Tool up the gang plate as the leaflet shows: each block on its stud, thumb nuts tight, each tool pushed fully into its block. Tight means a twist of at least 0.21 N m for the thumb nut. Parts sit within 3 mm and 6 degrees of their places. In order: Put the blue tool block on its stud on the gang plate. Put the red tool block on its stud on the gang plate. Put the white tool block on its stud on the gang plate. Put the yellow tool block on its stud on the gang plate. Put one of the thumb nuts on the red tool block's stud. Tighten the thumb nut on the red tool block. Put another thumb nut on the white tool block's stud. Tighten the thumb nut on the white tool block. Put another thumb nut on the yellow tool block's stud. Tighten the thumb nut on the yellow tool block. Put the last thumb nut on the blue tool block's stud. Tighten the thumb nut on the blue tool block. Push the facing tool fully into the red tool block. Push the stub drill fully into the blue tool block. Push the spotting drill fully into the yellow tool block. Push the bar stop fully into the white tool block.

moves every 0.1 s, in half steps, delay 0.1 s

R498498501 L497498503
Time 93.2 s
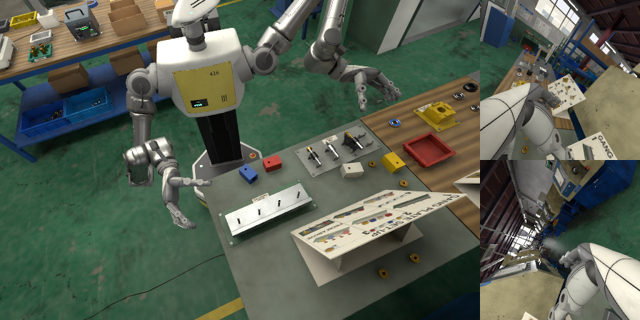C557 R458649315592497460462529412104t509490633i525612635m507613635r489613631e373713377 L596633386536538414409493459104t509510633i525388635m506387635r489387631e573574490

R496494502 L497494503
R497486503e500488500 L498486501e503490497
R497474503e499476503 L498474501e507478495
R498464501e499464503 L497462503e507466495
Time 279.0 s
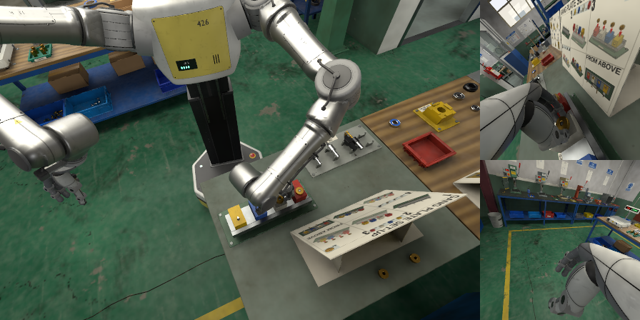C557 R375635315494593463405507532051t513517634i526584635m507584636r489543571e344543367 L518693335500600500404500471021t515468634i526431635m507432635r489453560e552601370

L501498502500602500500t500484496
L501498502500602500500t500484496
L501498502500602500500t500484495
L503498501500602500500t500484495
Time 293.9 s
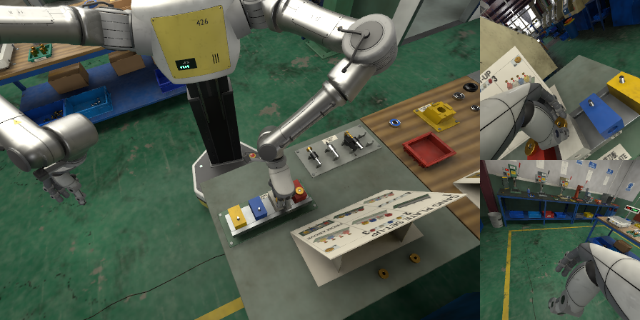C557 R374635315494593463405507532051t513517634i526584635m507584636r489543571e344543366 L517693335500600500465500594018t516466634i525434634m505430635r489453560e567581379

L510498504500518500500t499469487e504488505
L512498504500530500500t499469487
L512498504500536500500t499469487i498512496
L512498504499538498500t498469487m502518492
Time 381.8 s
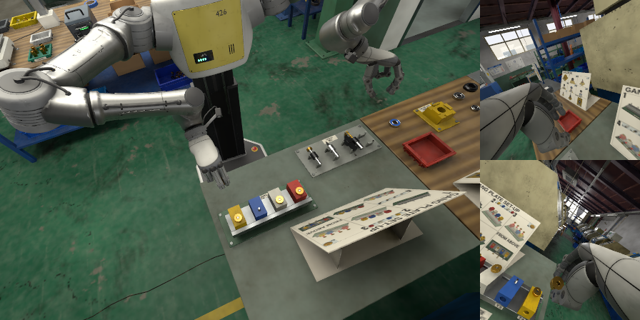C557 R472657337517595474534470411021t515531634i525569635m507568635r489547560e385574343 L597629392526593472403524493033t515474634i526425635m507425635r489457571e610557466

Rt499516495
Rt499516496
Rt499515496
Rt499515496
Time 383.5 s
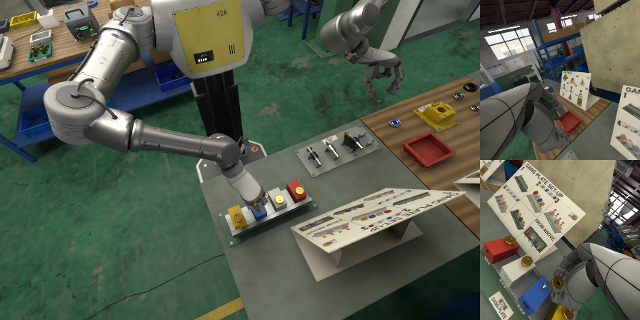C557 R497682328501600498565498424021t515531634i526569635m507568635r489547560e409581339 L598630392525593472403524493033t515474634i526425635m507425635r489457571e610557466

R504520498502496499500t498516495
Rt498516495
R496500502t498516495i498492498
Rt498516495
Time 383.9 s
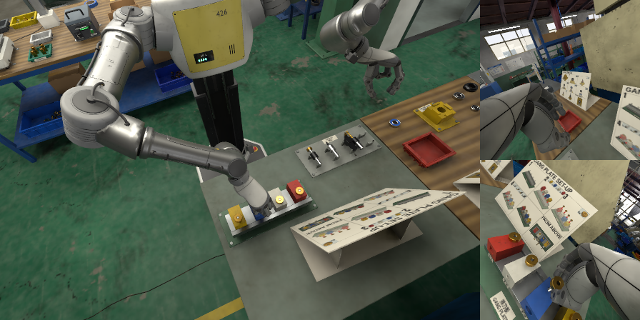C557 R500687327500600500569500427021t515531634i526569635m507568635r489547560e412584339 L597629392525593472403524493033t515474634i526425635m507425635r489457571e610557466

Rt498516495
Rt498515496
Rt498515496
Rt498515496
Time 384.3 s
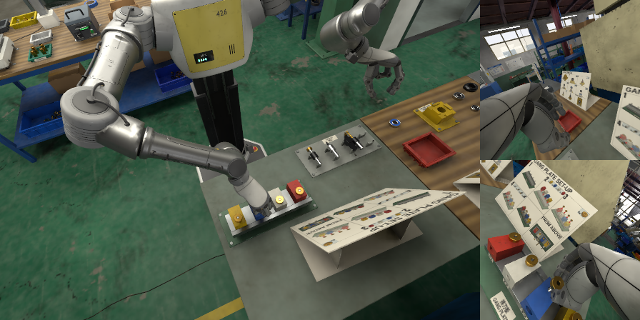C557 R500687327500600500569500427021t515531634i525569635m507569635r489547560e412584339 L598629392525593472403524493033t515474634i526425635m507425635r489457571e610557466

Rt498516495i499492498
Rt498516495
R496500502t498516495
R496502502t498516495
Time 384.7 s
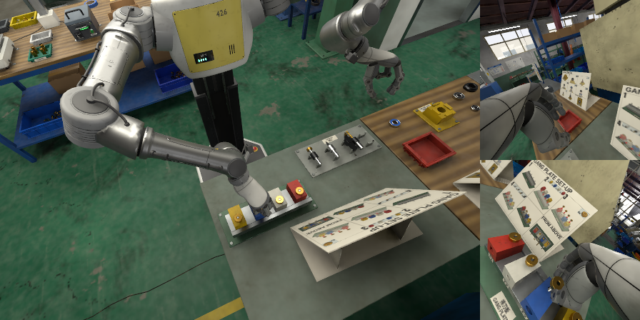C557 R500687327500600500569500427021t515531634i525569635m507569635r489547560e412584339 L597629392525593472403524493033t515474634i526425635m507425635r489457571e610557466

R494506502t498515496
R494506502498500501500t498515496
R496506502t498515496
R497506503t498516495
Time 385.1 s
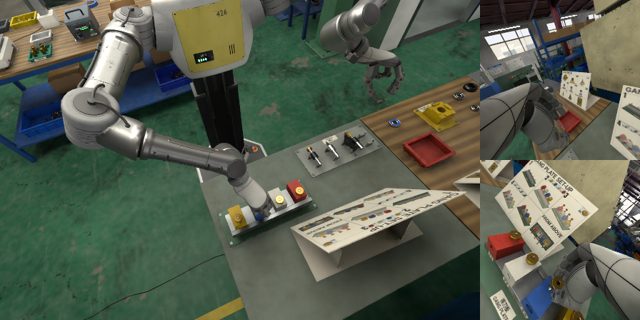C557 R500689327500600500569500427022t515531634i525569635m507569635r489547560e412585339 L598629392525593472403524493033t515474634i526425635m507425635r489457571e610557466

R497506503t498516495
R496504502t498516495
R498504501t498515495
R498506501t498515496
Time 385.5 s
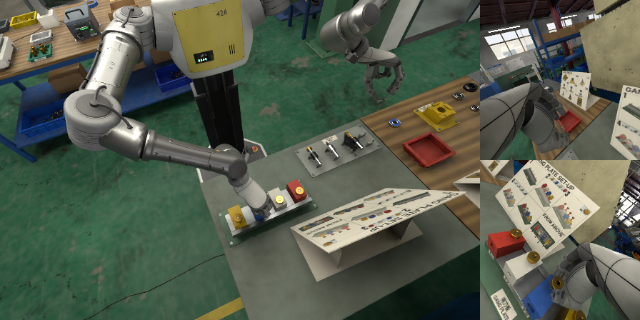C557 R500690327500600500569500427021t515531634i525569635m507569635r489547560e413587339 L598629392525593472403524493033t515474634i526425635m507425635r489457571e610557466

R496508502t498515496
R496506502t498515496
Rt498516495e508504499
R496500502t498515495
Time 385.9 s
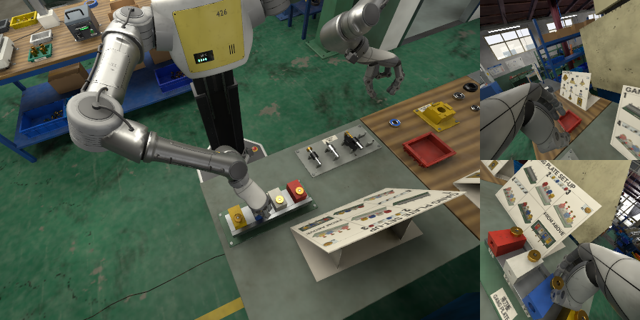C557 R500692327500600500569500427021t515531634i525569635m507569635r489547560e413588339 L598629392525593472403524493033t515474634i526425635m507425635r489457571e610557466

Rt498516495
Rt498515495
R496500502500502500500t498515496
R498500501500520500500t498515496
R501500502500546500500t498515496
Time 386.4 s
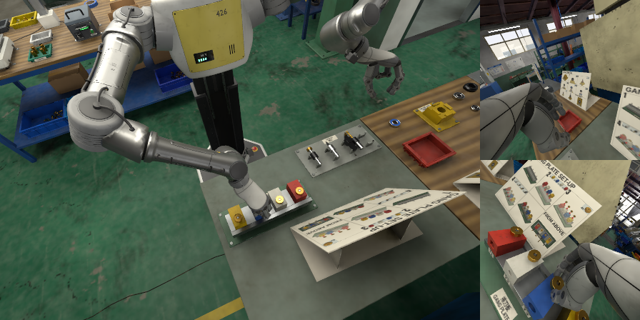C557 R500692327500600499568500427021t515531633i525569635m507568635r489547560e413588339 L598629392525593472403524493033t515474634i526425635m507425635r489457571e610557466

R501500502500574500500t498516496e545530503
R501500502500596500500t498516496
R501500502500608500500t498516496i499493498
R499500503498612501500t498517495m499494498
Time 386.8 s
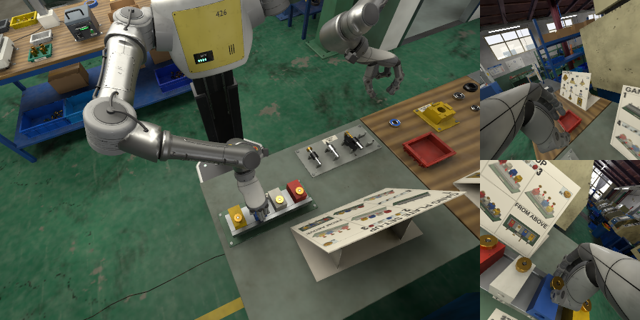C557 R500692327500600500526500403022t515530634i525568635m507568635r489547560e421594340 L597629392525593472403524493033t515474634i526425635m507425635r489457571e610558466

R499500503498612501500t498517495
R500500500498610501500t498517495
R498500501500610500500t498517495
R498500501500612500500t498516495
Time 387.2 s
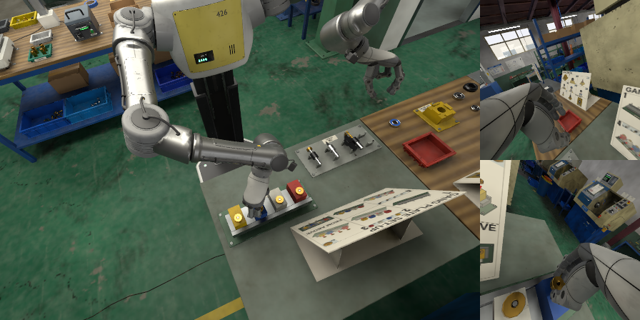C557 R500692327501600500447500415022t515531634i525568635m507568635r489547560e436603344 L598629392525593472403524493033t515474634i526425635m507425635r489457571e610558466

R498500501500612500500t498516495e570538534
R498500501500610500500t497516495e561526533
R498500501500610500500t497516495e557522533
R498500501500612500500t497516495
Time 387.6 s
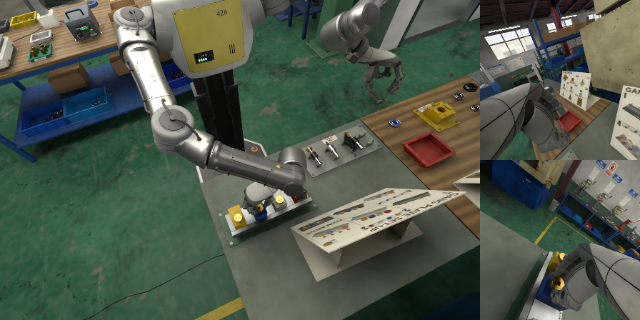C557 R500692327500600500402500480021t515531634i525569635m507568635r489547560e448611350 L598629392525593472403524493033t515474634i526425635m507425635r489457571e610557465

R498500501499610498500t497516495
R496500502499610498500t497515496m500493497
R496500502499612498500t497515496i499491498
R496500502499612498500t497515495
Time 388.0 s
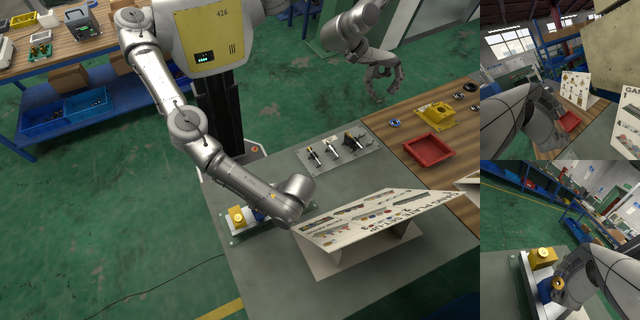C557 R500692327500600500418500557021t515531634i525569635m507569635r489547560e455617355 L598629392525593472403524493033t515474634i526425635m507425635r489457571e610557465

R496500502499610498500t497515495
R496500502499610498500t497515495
R496500502500612496500t497516496
R496500502500612496500t497516496m500494498
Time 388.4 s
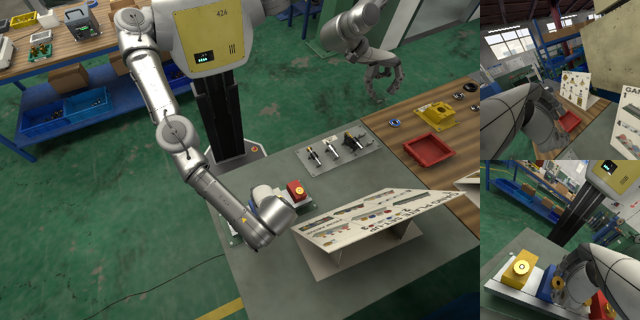C557 R500693327498600499485501599021t515531633i526568636m507568635r489547560e444623351 L598629392525593472403524493033t515474634i526425635m507425635r489457571e610557466

R496500502500600496500t497516495i499493497
R496500502500580496500t497515496i499494498m500495498
R498500501500552496500t499507498i499497499m500498499
Rt500499500i500500501m499500500
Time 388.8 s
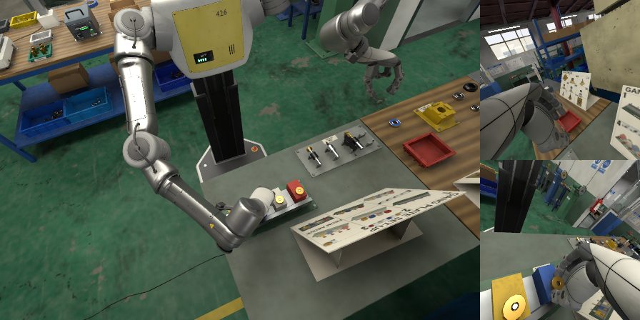C557 R500693327499600499553501585021t515531634i526568635m507568635r489547560e420631348 L597629392525593472403524493033t515474634i526425635m507425635r489457571e610557466

Ri500501500m500501500
Ri500501500
R496496502t500500499i500501500m500501500
R496492502t500499500i500502500m500502500
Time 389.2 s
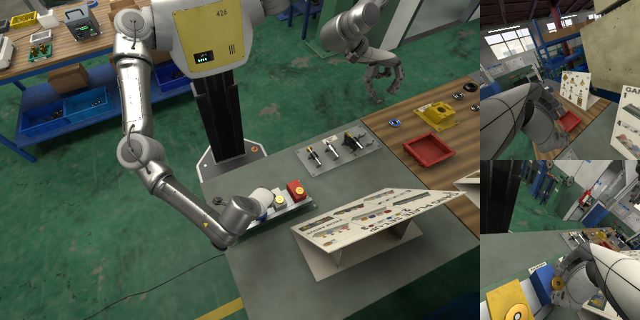C557 R500693327500600500561500579025t515529634i526570635m507569635r489547560e417632349 L598629392525593472403524493033t515474634i526425635m507425635r489457571e610557466

R497492503500482500500t499496500i500504500m500504500
R497494503500454500500
R501496502500426500500t500498500i500504500m500503500r500499503
R501498502498404501500t500501500m500502500r500499506
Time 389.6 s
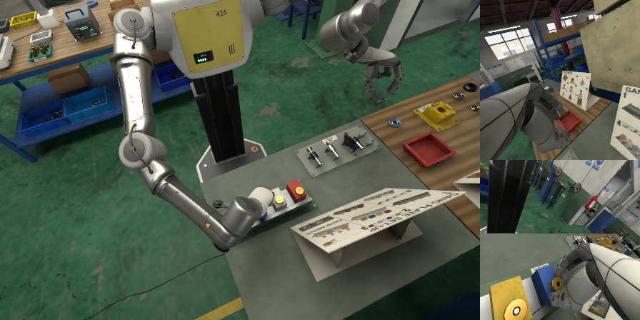C557 R500692327500600500548500588031t514526634i526573636m507573635r489547560e421630348 L597629392526593472403524493033t515474634i526425635m507425635r489457571e610557466

R501496502499392503500r500499506
R499494503499388503500r500499506
R497492503499388503500r500498505
R494494502497390503500
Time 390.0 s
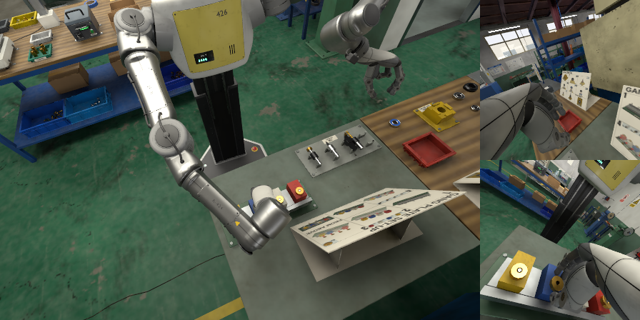C557 R500692327501600500476500597033t515526634i526576636m507575635r489545567e445622351 L598630392525593472403524493033t515474634i526425635m507425635r489457571e610557466

R496494502497388503500r500499502
R497496503499388503500
R497496503499390503500
R496496502498390501500
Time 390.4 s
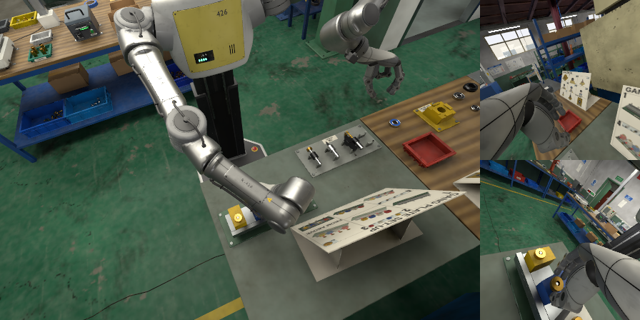C557 R500692327501600500413501549033t515526634i526576636m507575635r489543571e454615354 L597629392525593472403524493033t515474634i526425635m507425635r489457571e610557465

R496496502498388501500e478464479
R497496503499390503500
R497496503501392502500
R496496502500392500500
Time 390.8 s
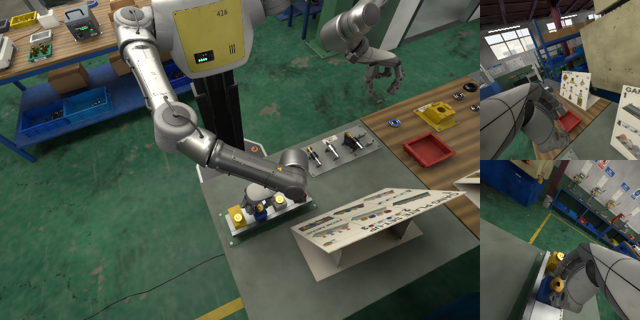C557 R500692327500600499405500469033t515526634i526576636m507575635r489543571e448606349 L598629392525593472403524493033t515474634i526425635m507425635r489457571e610557466

R496498502500392500500
R496496502500392500500
R496496502500390500500
R497496503500390500500
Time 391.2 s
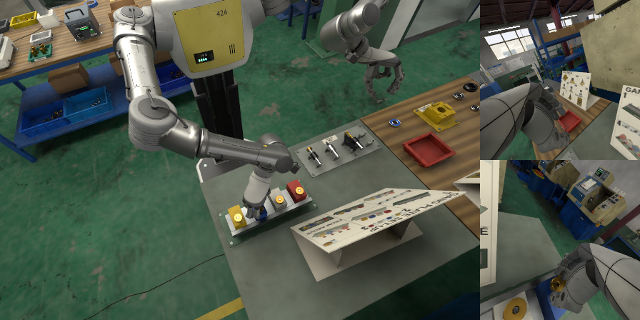C557 R500691327500600500457500410033t515526634i526576636m507575635r489543571e438595343 L598629392525593472403524493033t515474634i526425635m507425635r489457571e610557466

R499496503500392500500
R498498501502394499500
R496496500501404497500
R496496500501422497500i500499500
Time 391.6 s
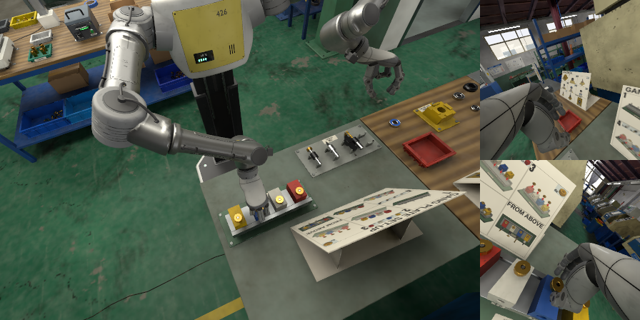C557 R500691327499600499536500407033t515526634i526576636m507575635r489543571e424586340 L597629392525593472403524493033t515474634i526425635m507425635r489457571e610557466

R497500499501452497500t500503501i500495500m500497501
R499504498501482497500t501504501i500494500m500496501
R500504500t501504500i500494500m500495500
Rt501506500i500494500m500494500
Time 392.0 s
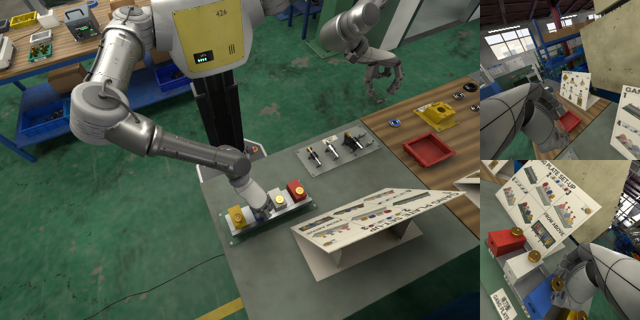C557 R500692327499600499569500428027t515529635i526572636m507573636r489543571e418583339 L597629392525593472403524493033t515474634i526425635m507425635r489457571e610557466

Rt500501500i500494500m500494500
Rt500502499i499498499m500499499
Rt501510497i499496498m499497497r500500499
Rt502517495i498494497m499494496r500500497
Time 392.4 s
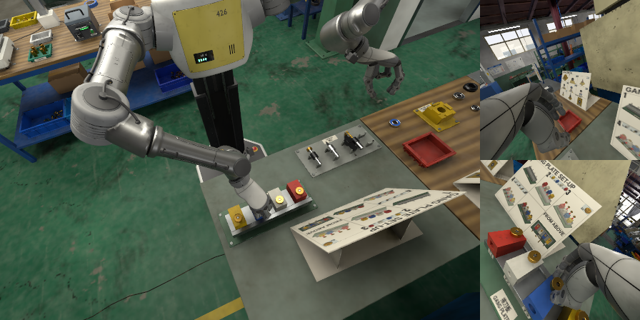C557 R500692327500600499568500427024t515528635i526567636m507569636r489543571e418583339 L598629392525593472403524493033t515474634i526425635m507425635r489457571e610557466

Rt502519495i499492498m499492497
R498498501500520500500t502518495r500500497
R498498501500546500500t501517495r500500497
R498498501500574500500t501517495r500500497
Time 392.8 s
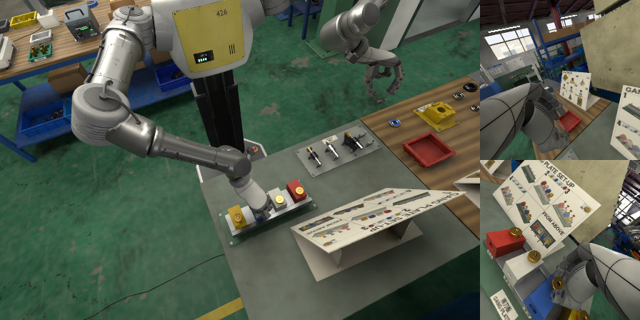C557 R500692327500600500561500420021t515531634i526567635m506569635r489544567e419585339 L597629392525593472403524493033t515474634i526425635m507425635r489457571e610557466

R498498501500596500500t501517495r500500497
R498498501500608500500t501517495r500501497
R498498501498610501500t501518495r500501497
R496498502498612501500t501518495r500501497
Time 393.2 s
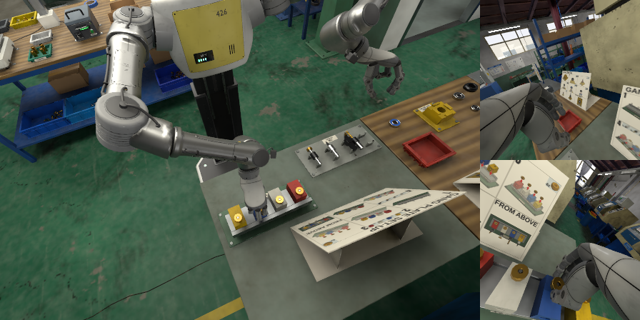C557 R500692327501600501505501400021t515531634i526567635m506569635r489544564e428592341 L598629392525593472403524493033t515474634i526425635m507425635r489457571e610557466

R496498502498612501500t501518495r500501498
R496498502501610502500t501517495
R496498502501610502500t501517495i498492497r500502499
R497498503500612500500t501517495
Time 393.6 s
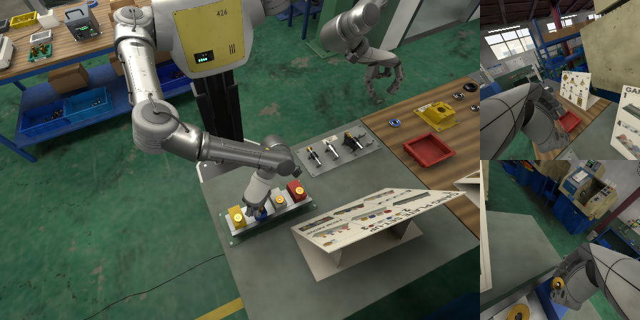C557 R500692327501600500431500428021t515531634i526567636m506569635r489545561e441602345 L598629392525593472403524493033t515474634i526425635m507425635r489457571e610557465

R497498503500612500500t501517495
R497498503500610500500t500517495m500492497
R497498503500608500500t500517495
R497498503499608498500t500517495
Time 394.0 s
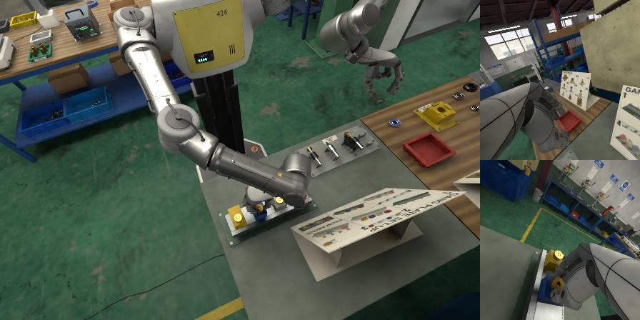C557 R500692327500600500400500502021t515531634i526567635m506569635r489547560e451612351 L597629392525593472403524493033t515474634i526425635m507425635r489457571e610557465

R497498503499608498500t500517495
R497498503499608498500t500516495
R497498503499610498500t500516495
R497498503499610498500t500516495
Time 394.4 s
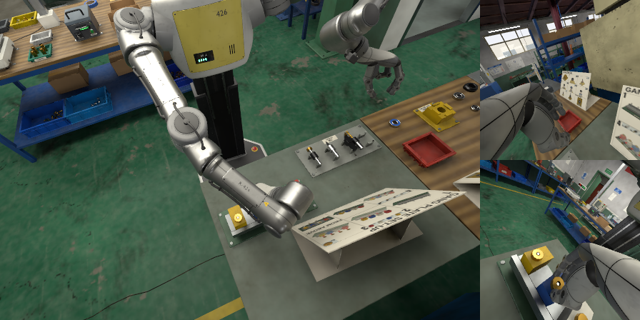C557 R500692327500600500432500574021t515531634i526568635m506569635r489547560e454618355 L597629392525593472403524493033t515474634i526425635m507425635r489457571e610557466

R499498503499608498500t500516495
R499498503499608498500t500516495
R499498503501610497500t500516495
R499498503501598497500t500517495
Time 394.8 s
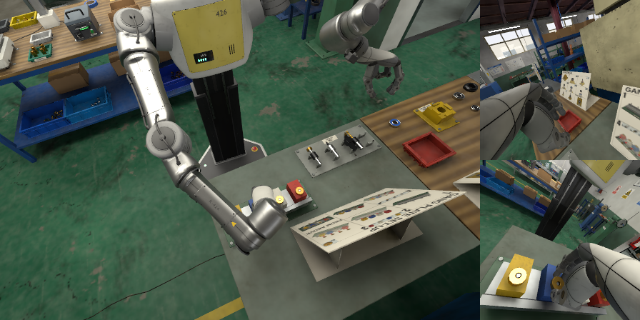C557 R500692327499600499517501599021t515531634i526568635m507569635r489547560e430628349 L597629392525593472403524493033t515474634i526425635m507425635r489457571e610557466

R499498503500578496500t500515496i498492498m500493498
R499498503500550496500t500507498i499497499m500497499
R501498502499522498500t500500499i500501500m500501500
Rt500499500
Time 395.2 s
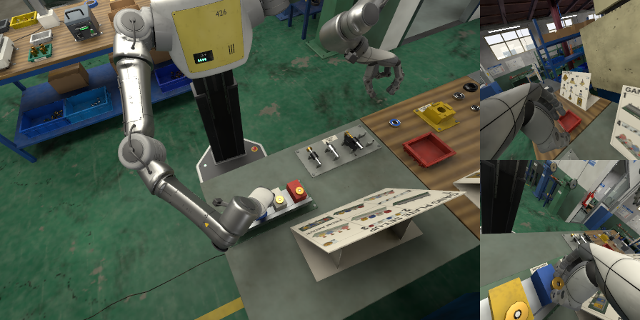C557 R500692327500600500560500580022t515530634i526567635m507569635r489547560e417632349 L597629392525593472403524493033t515474634i526425635m507425635r489457571e610557466

R498498501i500501500m500501500
R496496502t500501500i500501500m500502500
R496492502500498500500t500500499i500502500m500503500
R496492502500480500500t500497500i500504500m500504500
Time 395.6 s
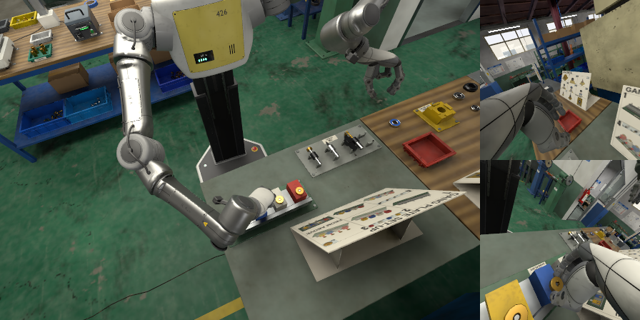C557 R500692327500600499562501578026t515528634i526569635m507570635r489547560e416632349 L598630392525593472403524493033t515474634i526425635m507425635r489457571e610557466

R496496502500452500500
R497498503500424500500t500498500i500504500m500502500r500499503
R499498503501402502500t500501500r500499505
R499498503499392503500t500501500m500501500r500499506
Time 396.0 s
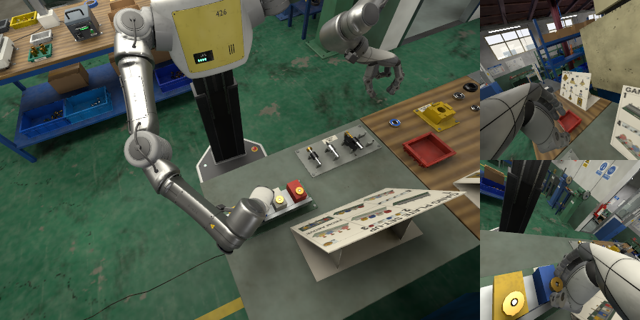C557 R500692327501600500535500594032t514525634i526574635m507574635r489547561e426629348 L597629392526593472403524493033t515474634i526425635m507425635r489457571e610557466

R499496503499388503500r500499506
R495496504499388503500r500499505
R495494504497388503500r500498504
R494494502497390503500
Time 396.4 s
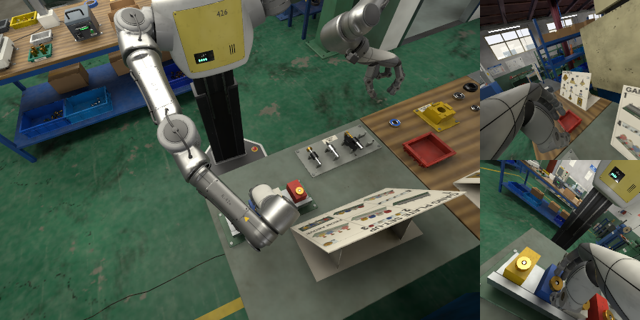C557 R500692327501600500457500590033t515526634i526575635m507575635r489545569e449620353 L598630392525593472403524493033t515474634i526425635m507425635r489457571e610557466

R494496502499388503500
R494498502499388503500
R496496502499390503500e488472486
R496496502499390503500
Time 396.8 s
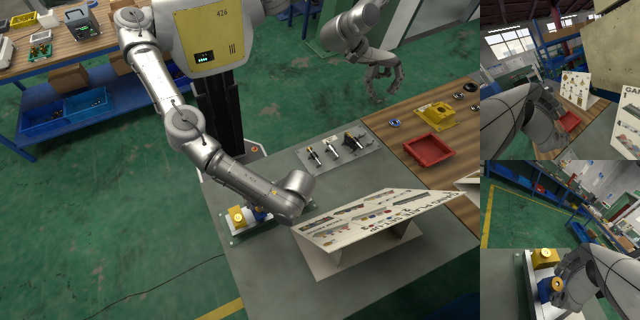C557 R500692327501600500405501530033t515526634i526575635m507575635r489543571e453613352 L598629392525593472403524493033t515474634i526425635m507425635r489457571e610557465

R497498503498390501500
R496496502498392501500
R496496502500392500500
R496496502500392500500
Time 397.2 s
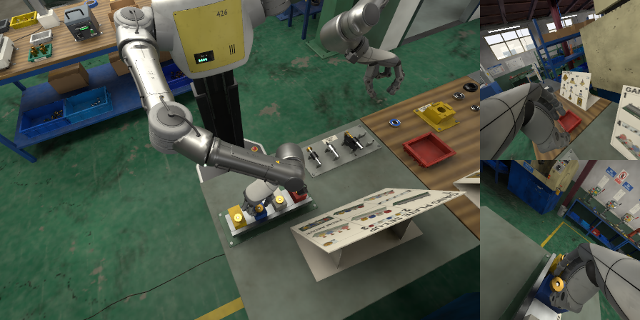C557 R500692327500600499413500451033t515526634i526575635m507575635r489543571e445605347 L598629392525593472403524493033t515474634i526425635m507425635r489457571e610557466

R496498502500392500500
R497498503500392500500
R499496503500390500500
R496498502500390500500
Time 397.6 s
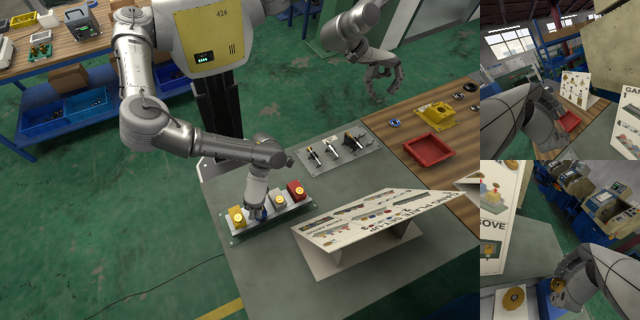C557 R500692327500600500476500403033t515526634i526575635m507575635r489543571e434594342 L598629392525593472403524493033t515474634i526425635m507425635r489457571e610557466

R496498500500392500500
R496498502501406497500
R497496499501424497500i499499500
R497498499501452497500t501504500i499496500m500496500
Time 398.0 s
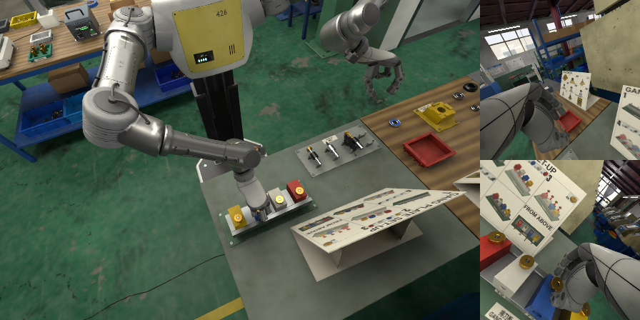C557 R500692327499600499551500414033t515526634i526575635m507575635r489543571e420586340 L597629392525593472403524493033t515474634i526425635m507425635r489457571e610557466

R499502498501480497500i500495500m500495500
R498504501t501504500i500495500m500495500
R497502499t501503500i500495500m500495500
Rt500499500i500495500m501500500
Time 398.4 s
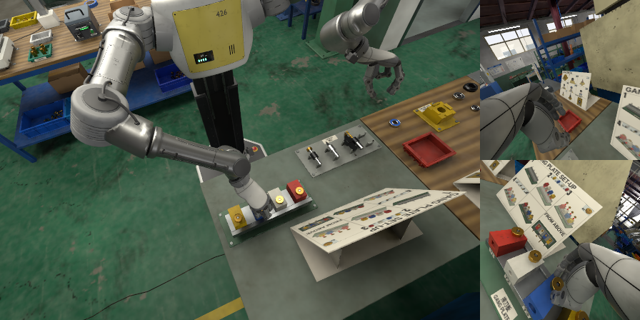C557 R500692327500600499569500428025t515530634i526570635m507571635r489543571e417584339 L598629392525593472403524493033t515474634i526425635m507425635r489457571e610557466

Ri500497500m500501500
R496500502t500506499i500498499m500497499
Rt501513497i499496498m499493498r500500497
Rt501510498i499497498m500495498
Rt501508498i499496499r500500497
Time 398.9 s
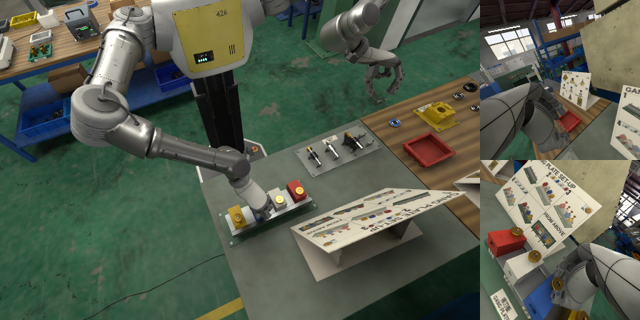C557 R500692327500600499569500427023t515530634i526568635m507570635r489543570e417584339 L598629392525593472403524493033t515474634i526425635m507425635r489457571e610557466

R498498501500510500500t501511498i499495499m500494498r500500497
R498498501500534500500t501512497i499494499r500500497
R498498501500560500500t501513497m499493498r500500497
R498500501500586500500t501513496i499493498r500501497
